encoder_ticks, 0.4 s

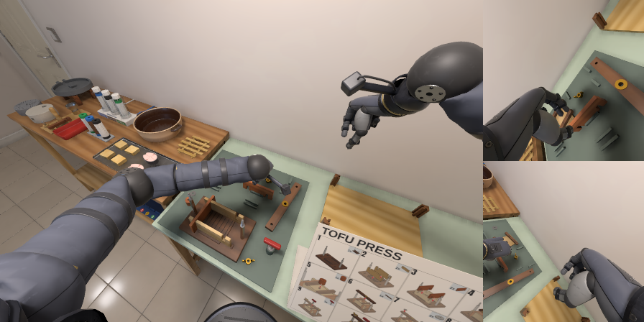R joints 87 56 -63 119 67 -94 58, 514 -221 1223, 0 0 -100, 100 0 0, 17, tips 15 24 124, 15 69 125, 6 43 74, -10 40 66, -22 39 60. L joints 63 15 -84 89 26 -74 44, 579 -12 948, 14 27 -95, -88 48 0, 26, tips 15 -26 124, 24 -67 126, 6 -67 126, -10 -41 66, -21 -39 60. Torso joints 803. Base. Camera 131 7 1515, 69 7 -72, 10 -99 0
3034,2680,1326,3406,2813,984,2706,17,15,24,124,15,69,125,6,43,74,-10,40,66,-22,39,60,2760,2217,1098,3061,2339,1210,2552,26,15,-26,124,24,-67,126,6,-67,126,-10,-41,66,-21,-39,60,803,0,0,2048

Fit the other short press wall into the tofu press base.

3034,2681,1326,3407,2813,984,2707,16,15,25,124,16,69,125,7,43,75,-10,40,66,-21,39,60,2726,2138,1083,2931,2284,1222,2612,26,15,-26,124,24,-68,126,6,-67,126,-10,-41,65,-21,-39,59,803,0,0,2048
